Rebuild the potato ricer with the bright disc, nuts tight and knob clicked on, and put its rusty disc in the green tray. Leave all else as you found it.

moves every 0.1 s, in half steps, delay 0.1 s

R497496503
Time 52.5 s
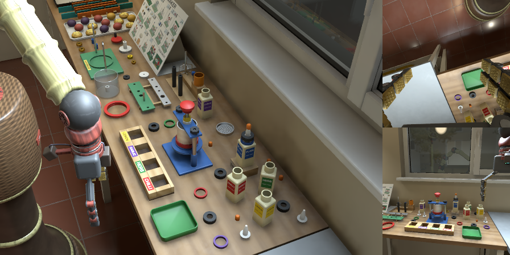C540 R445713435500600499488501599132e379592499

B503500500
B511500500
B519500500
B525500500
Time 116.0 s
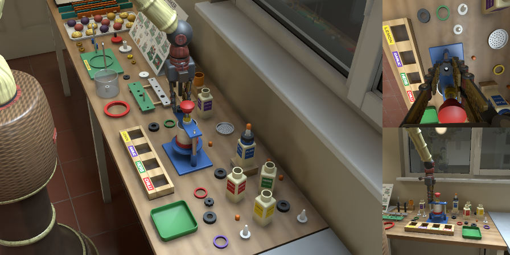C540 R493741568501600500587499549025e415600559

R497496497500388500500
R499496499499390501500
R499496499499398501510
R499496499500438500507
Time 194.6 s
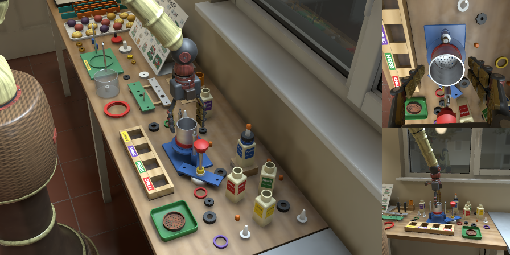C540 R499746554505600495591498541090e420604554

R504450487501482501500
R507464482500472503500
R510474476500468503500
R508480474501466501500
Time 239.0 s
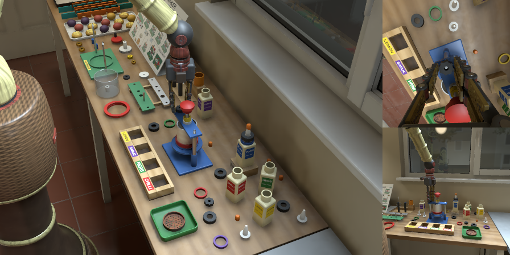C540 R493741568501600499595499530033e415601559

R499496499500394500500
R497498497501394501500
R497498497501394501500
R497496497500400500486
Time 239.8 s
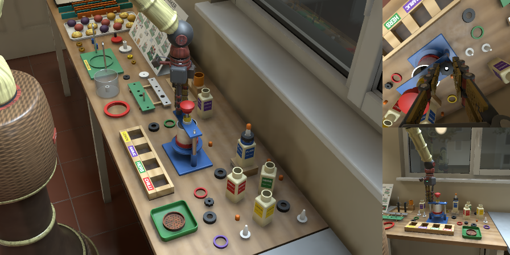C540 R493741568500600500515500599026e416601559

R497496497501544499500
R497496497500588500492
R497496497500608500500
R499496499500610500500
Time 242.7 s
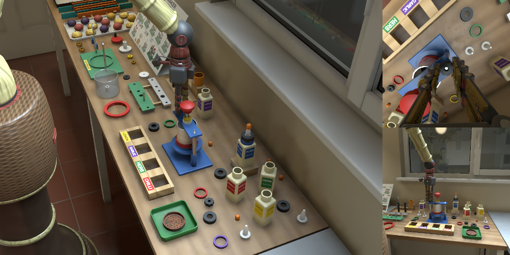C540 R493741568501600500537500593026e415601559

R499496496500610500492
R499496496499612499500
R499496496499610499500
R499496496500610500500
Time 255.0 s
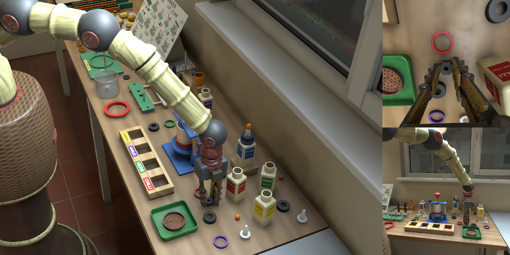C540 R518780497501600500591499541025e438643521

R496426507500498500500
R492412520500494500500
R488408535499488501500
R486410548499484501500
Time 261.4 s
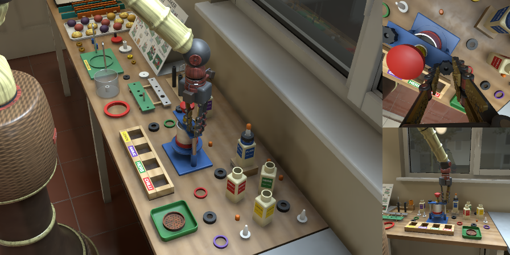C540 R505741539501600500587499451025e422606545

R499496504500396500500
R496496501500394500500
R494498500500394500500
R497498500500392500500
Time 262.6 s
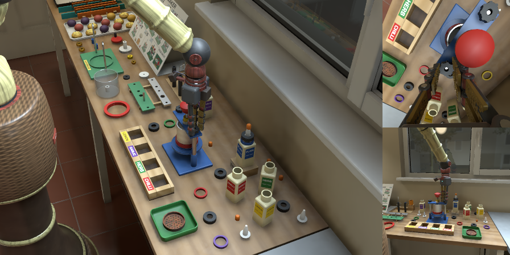C540 R505740539501600500553500585026e422606545

R499498501501608499500
R499496501500612500500
R499496501500612500500
R499496501499610499500
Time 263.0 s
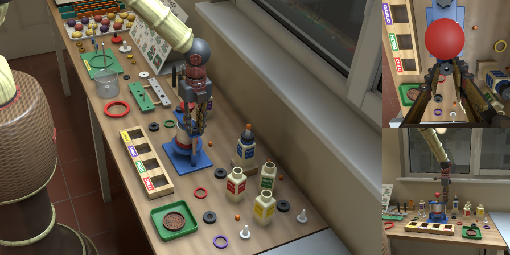C540 R505740540500600500598500521026e422607545

R497498500499610499500
R497498500499602499510
R497496500501562499507
R497496500501512499500
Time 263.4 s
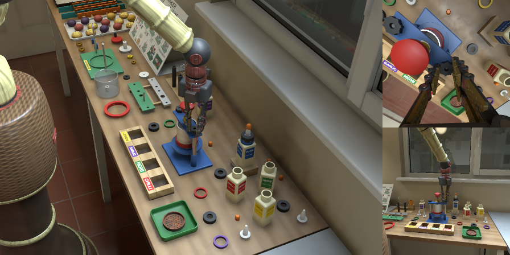C540 R506741540500600499588500453026e422607545

R497496500499456499500
R497496500499414499500
R499496501500396500500
R497498500500392500500
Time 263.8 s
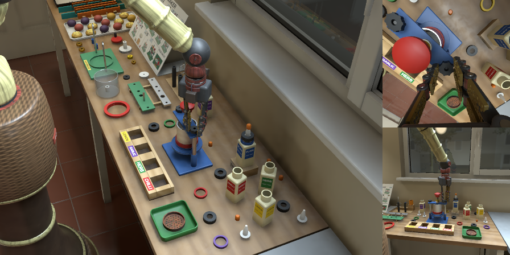C540 R506740540501600499599499486033e422606545

R497498500500392500500
R497496500500394500500
R499496499500394500500
R499496499500400500489
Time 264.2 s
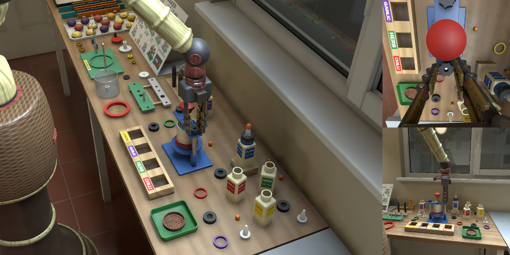C540 R506741540501600500579499562033e422606545

R497496500500436500500
R497496500500474500500
R497498500500492500500
R497498500500504500500
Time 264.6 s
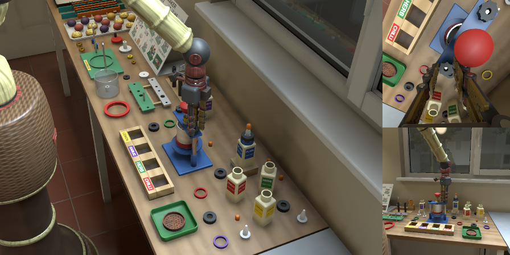C540 R505740540501600500548500588027e422606545

R499498501500544500500
R499498501500588500500
R499498501500608500500
R499498501500610500500
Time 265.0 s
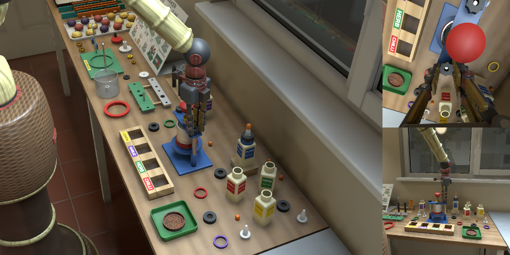C540 R506741539501600500580500559025e422606545

R499498501500610500500
R499498501500612500500
R499496501500612500500
R497496500500604500510
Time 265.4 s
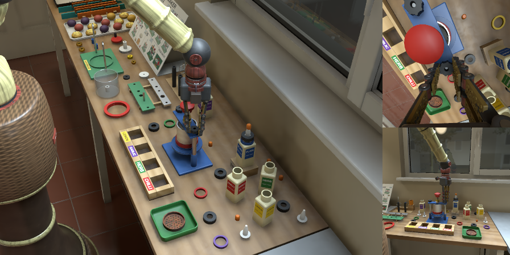C540 R505741540500600500598500480025e422607545

R497496500500562500507
R497496500500512500500
R497496500500456500500
R497496500500414500500
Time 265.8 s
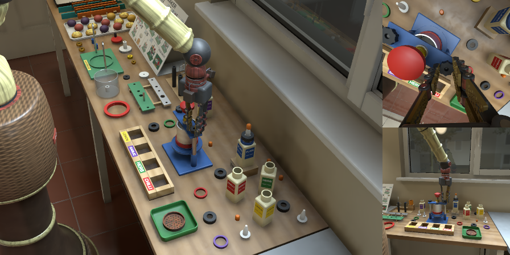C540 R506741540500600500587500451031e422606545

R497498500500396500500
R497498500501392499500
R497496500501392499500
R499496499500392500500
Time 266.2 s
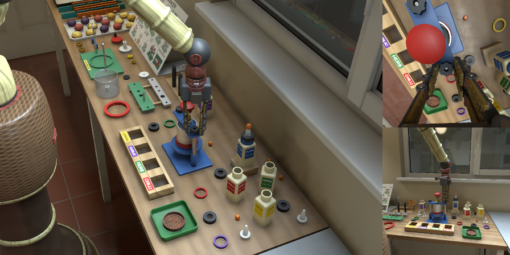C540 R505741540501600500597499526033e422606545

R497496500500394500500
R497498500500400500489
R497496500500436500500
R497496500500474500500
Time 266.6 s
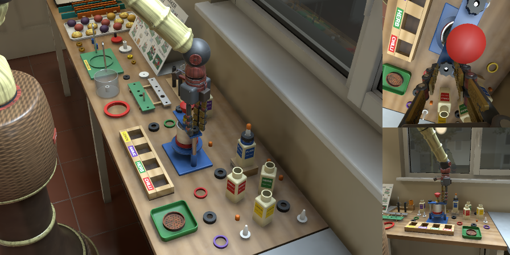C540 R505741540501600500553500585033e422606545

hold
R499498499500504500500
R497498500500544500500
R497498500499588499500
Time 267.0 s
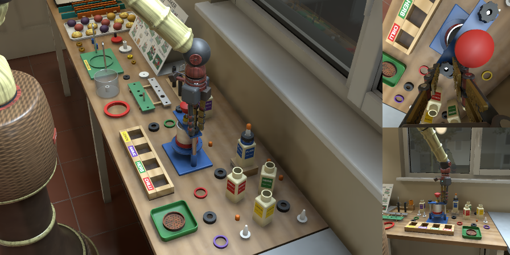C540 R505741540500600500553500585026e422606545

R497498500499608499500
R497498500500610500500
R499498499500610500500
R497498500500610500500
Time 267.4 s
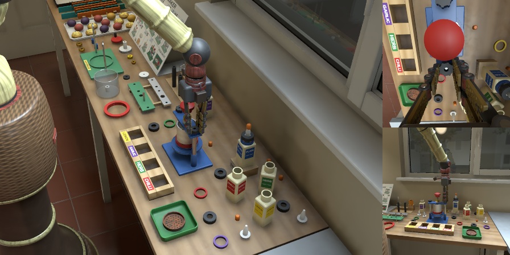C540 R506741540501600499598500521026e422606545

R497498500500610500500
R497498500500602500510
R497498500500562500507
R497498500500512500500
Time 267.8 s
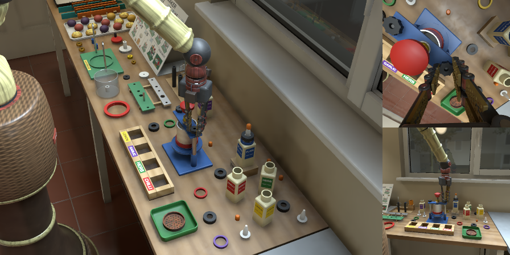C540 R506741540500600500585499448026e422607545

R497498500500456500500
R497496500500414500500
R497496500500396500500
R497496500501392499500
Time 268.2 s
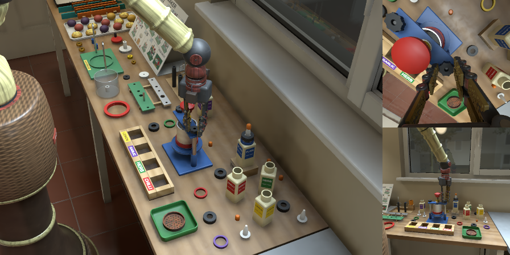C540 R506741540500600499599499486033e422607545

R497496500501392499500
R499496499500394500500
R499496499500394500500
R497496500500400500489
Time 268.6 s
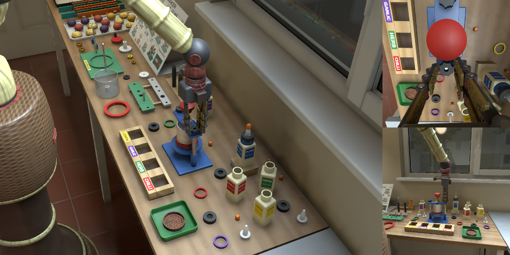C540 R506741540501600500579500562033e422606545

R497496500500434500500
R497496500500472500500
R499496499500492500500
hold
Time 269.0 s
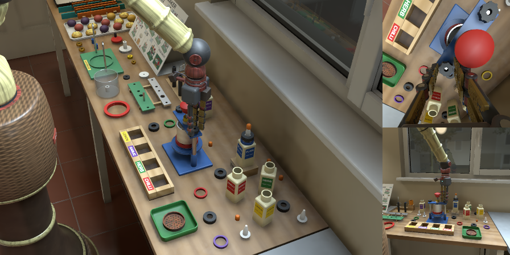C540 R506741540501600500547500588029e422606545

hold
hold
R497498500499500499496
hold
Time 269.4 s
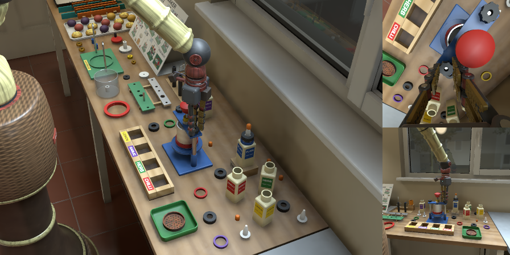C540 R506741540501600500547500588025e422606545

R497498500500500500500
hold
R497498500500508500500
R497498500500546500500
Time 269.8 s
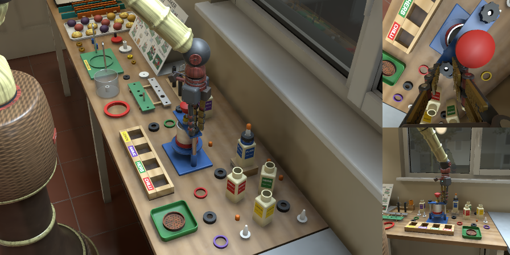C540 R506741540501600500547500588025e422606545

R497498500500588500500
R497498500500608500500
R497498500500610500500
R497498500500610500500
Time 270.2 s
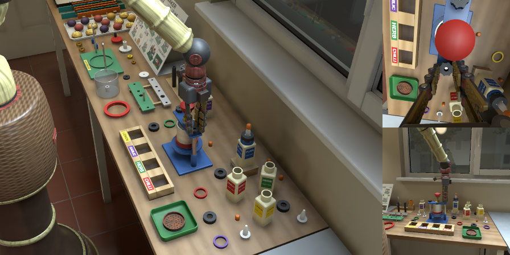C540 R506741540501600500591500541025e422606545

R497498500500610500500
R497498500500610500500
R497498500500604500510
R497498500500564500508
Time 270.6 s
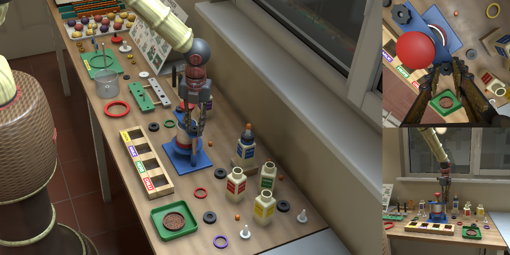C540 R506741540501600500592499461025e422607545

R497498500500512500500
R497496500500454500500
R497496500500412500500
R497496500500396500500
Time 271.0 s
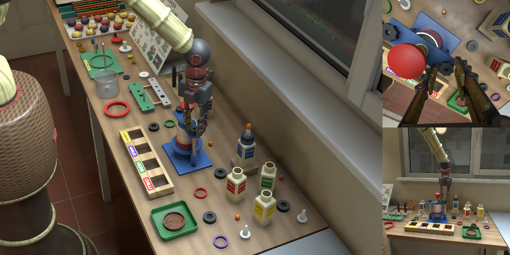C540 R506741540500600500594500467035e422607545

R497496500500394500500
R500496500501394499500
R500496500501392499500
R497496500500392500500
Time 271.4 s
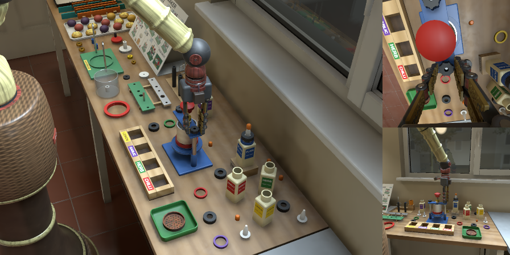C540 R506741540501600500589499545033e422606545

R497496500500400500488
R497496500500436500500
R497496500500476500500
R497496500500494500500
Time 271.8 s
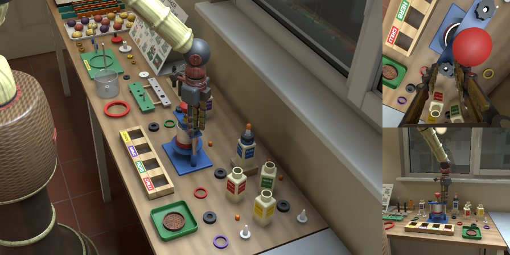C540 R506741540501600500549500587033e422606545

R497498500500504500500
R499498499500544500500
R497498500500586500500
R497498500499606499500
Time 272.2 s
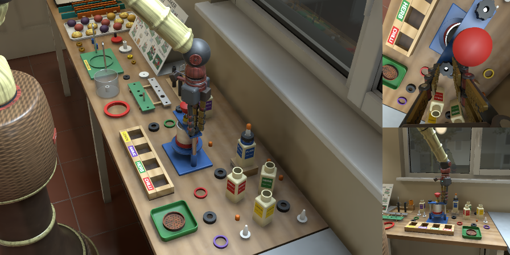C540 R506741540501600500567500574025e422607545

R497498500500610500500
R497498500500612500500
R497498500500612500500
R497498500500610500500
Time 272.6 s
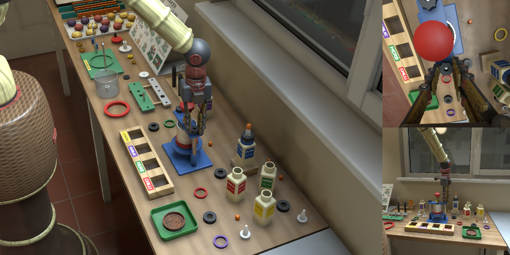C540 R506741540501600500600499501025e422607545

R497498500500602500510
R497496500500562500508
R497496500500512500500
R497496500500456500500
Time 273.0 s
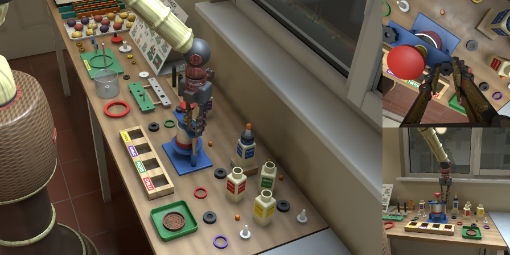C540 R506741540501600500584499446026e422607545

R497496500500414500500
R497496500500396500500
R497496500500392500500
R497498500500392500500
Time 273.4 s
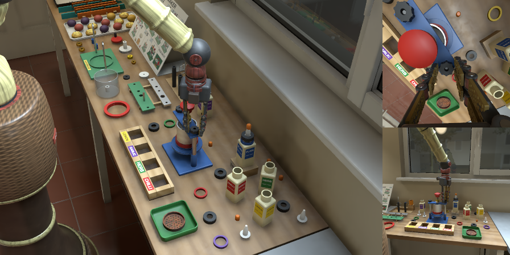C540 R505741540500600500600500506033e422606545

R499498499500392500500
R499496499500394500500
R497496500501400499488
R497496500501436499500
